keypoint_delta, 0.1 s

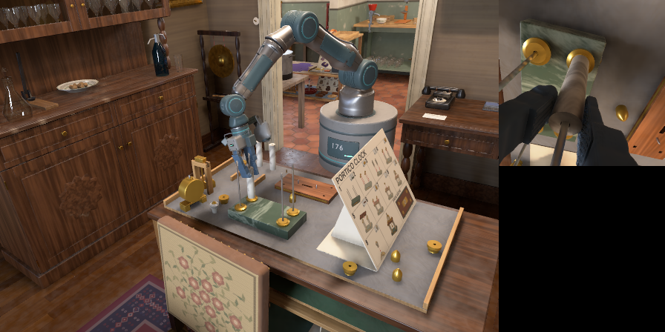R -24 637 1199, 23 95 -19, 64 0 77, 26. Base. Camera 796, -3 45 89, 100 6 0

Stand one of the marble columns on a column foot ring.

R500501500494501493506501508 B500500500
